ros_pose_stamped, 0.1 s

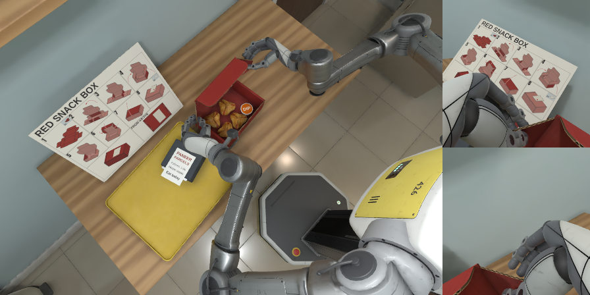R 666 -78 190, 50 68 -54, 81 -59 1, 26, tips 15 30 134, 25 73 135, 6 71 136, -11 71 131. L 634 200 190, 63 -55 -55, -66 -75 0, 0, tips 17 -42 133, 26 -56 134, 8 -56 135, -11 -47 60. Base. Camera 375 346 939, 18 -18 -97, -71 -71 0
right_pose: {position: {x: 0.6656, y: -0.0777, z: 0.1900}, orientation: {x: -0.782, y: -0.401, z: -0.427, w: 0.213}}
right_gripper: {position: 0.0262}
right_thumb: {thumb_x: 0.0151, thumb_y: 0.0295, thumb_z: 0.1340}
right_index: {index_x: 0.0245, index_y: 0.0728, index_z: 0.1351}
right_middle: {middle_x: 0.0061, middle_y: 0.0710, middle_z: 0.1355}
right_ring: {ring_x: -0.0110, ring_y: 0.0714, ring_z: 0.1314}
left_pose: {position: {x: 0.6338, y: 0.1995, z: 0.1899}, orientation: {x: 0.822, y: -0.312, z: 0.446, w: 0.167}}
left_gripper: {position: 0.0000}
left_thumb: {thumb_x: 0.0172, thumb_y: -0.0419, thumb_z: 0.1333}
left_index: {index_x: 0.0261, index_y: -0.0565, index_z: 0.1345}
left_middle: {middle_x: 0.0079, middle_y: -0.0561, middle_z: 0.1347}
left_ring: {ring_x: -0.0108, ring_y: -0.0471, ring_z: 0.0602}
base: {forward: 0.0000, left: 0.0000, turn_left: 0.000}

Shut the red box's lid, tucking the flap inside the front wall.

right_pose: {position: {x: 0.6652, y: -0.0779, z: 0.1902}, orientation: {x: -0.782, y: -0.401, z: -0.427, w: 0.213}}
right_gripper: {position: 0.0195}
right_thumb: {thumb_x: 0.0156, thumb_y: 0.0325, thumb_z: 0.1340}
right_index: {index_x: 0.0245, index_y: 0.0688, index_z: 0.1351}
right_middle: {middle_x: 0.0061, middle_y: 0.0660, middle_z: 0.1355}
right_ring: {ring_x: -0.0110, ring_y: 0.0663, ring_z: 0.1314}
left_pose: {position: {x: 0.6336, y: 0.1996, z: 0.1904}, orientation: {x: 0.822, y: -0.311, z: 0.446, w: 0.168}}
left_thumb: {thumb_x: 0.0102, thumb_y: -0.0608, thumb_z: 0.1256}
left_index: {index_x: 0.0250, index_y: -0.0517, index_z: 0.1330}
left_middle: {middle_x: 0.0063, middle_y: -0.0468, middle_z: 0.1302}
base: {forward: -0.0001, left: 0.0000, turn_left: 0.000}
